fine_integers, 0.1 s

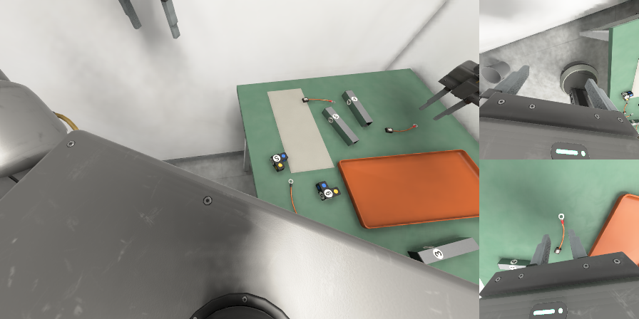R 640 -395 75, 0 0 -100, -61 -79 0, 35. L 479 405 224, 0 0 -100, 0 -100 0, 110. Base. Camera 107 23 449, 40 16 -90, 37 -93 0
64011,-39545,7507,29725,-10131,43,3521,47908,40531,22352,31407,-8,-3,11000,0,0,0

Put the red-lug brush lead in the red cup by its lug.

63785,-40286,4589,29729,-10133,-5,2379,47926,40488,22359,31413,-6,-2,11000,18,0,-5
